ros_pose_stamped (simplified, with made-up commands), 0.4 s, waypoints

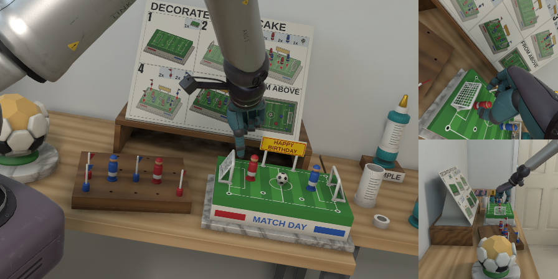R 602 -192 150, 11 -20 -97, 94 34 4, 25, tips 15 19 125, 15 74 125, 6 44 74, -10 41 65, -21 39 59. Camera -269 -376 540, 88 25 -40, 34 -93 15
pose: {position: {x: 0.6022, y: -0.1916, z: 0.1504}, orientation: {x: 0.575, y: 0.811, z: -0.048, w: 0.103}}
gripper: {position: 0.0246}
thumb: {thumb_x: 0.0149, thumb_y: 0.0194, thumb_z: 0.1245}
index: {index_x: 0.0150, index_y: 0.0742, index_z: 0.1253}
middle: {middle_x: 0.0063, middle_y: 0.0437, middle_z: 0.0737}
ring: {ring_x: -0.0096, ring_y: 0.0412, ring_z: 0.0648}
little: {little_x: -0.0214, little_y: 0.0389, little_z: 0.0590}

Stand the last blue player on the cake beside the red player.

pose: {position: {x: 0.5442, y: -0.0244, z: 0.1337}, orientation: {x: 0.531, y: 0.843, z: -0.037, w: 0.074}}
thumb: {thumb_x: 0.0150, thumb_y: 0.0187, thumb_z: 0.1246}
index: {index_x: 0.0148, index_y: 0.0749, index_z: 0.1253}
middle: {middle_x: 0.0063, middle_y: 0.0438, middle_z: 0.0738}
ring: {ring_x: -0.0096, ring_y: 0.0401, ring_z: 0.0652}
little: {little_x: -0.0214, little_y: 0.0389, little_z: 0.0589}
